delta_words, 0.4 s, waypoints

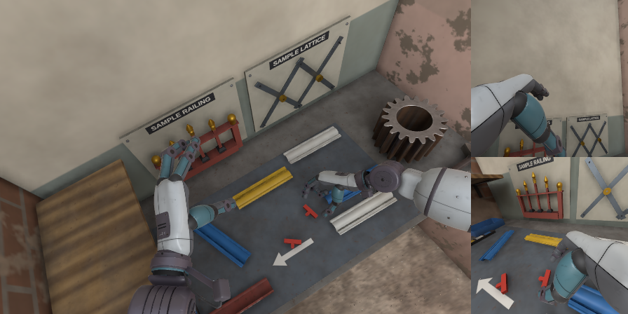R 124 959 358, -48 78 -40, -64 0 77, 44, tips 22 13 153, 22 102 155, 9 55 93. L -130 489 253, 37 54 75, 43 62 -66, 119, tips 21 14 152, 30 -130 154, 6 -130 154. Camera 1017, -14 85 50, 99 16 0

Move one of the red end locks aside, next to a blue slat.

R left 2 down 19 tipaway 0 open 1t500500500i500500500m499500500 L down 1 tipaway 0t500500500i500500500m500500500
